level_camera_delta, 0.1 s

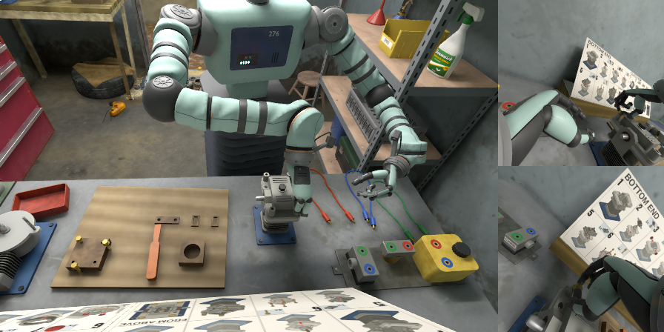R 146 519 371, 0 100 1, 0 1 -100, 3, tips 16 28 90, 16 49 92, 5 36 58. L 314 521 439, -96 26 -8, -9 0 100, 12, tips 13 -22 104, 13 -56 105, 5 -37 62. Base. Camera 678, 4 72 69, 100 -6 0

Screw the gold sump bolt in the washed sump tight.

R500500501499547501497t499501499i500499499m500500502 L500500500500500500501t500500500i500500500m500500500 B500500500
